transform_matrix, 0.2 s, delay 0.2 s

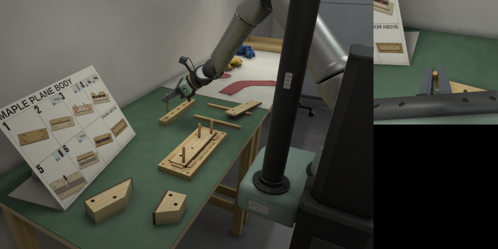R 217 639 924, -27 77 -58, 94 33 1, 9. Camera -656 66 1365, 77 42 -47, 48 -88 1
matrix: -0.196 0.944 -0.266 0.217 0.541 0.331 0.773 0.639 0.818 0.007 -0.576 0.924; gripper: 0.009

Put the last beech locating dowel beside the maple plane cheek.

matrix: -0.321 0.833 -0.450 0.147 0.478 0.553 0.683 0.576 0.818 0.004 -0.576 0.931; gripper: 0.000
